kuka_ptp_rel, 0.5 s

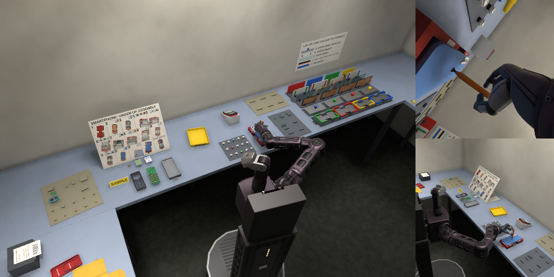R joints 115 62 -122 124 3 -60 16, 580 -265 928, 76 -64 -12, 65 76 -2, 10, tips 17 22 91, 15 52 92, 6 38 53, -8 36 48, -18 35 43. Torso joints 461. Base. Camera -716 481 2276, 67 -20 -72, -27 -96 1

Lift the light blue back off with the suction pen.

PTP_REL {A1 0.26, A2 -0.06, A3 0.20, A4 1.49, A5 0.45, A6 -1.49, A7 -0.21}
GRIP(23.3)
SET_thumb({thumb_x -2.4, thumb_y -4.1, thumb_z -0.5})
SET_index({index_x -1.0, index_y 6.0, index_z 0.0})
SET_middle({middle_x 0.0, middle_y -0.1, middle_z 5.4})
SET_ring({ring_x 0.1, ring_y -2.0, ring_z 5.6})
SET_little({little_x 0.1, little_y -0.6, little_z 4.6})
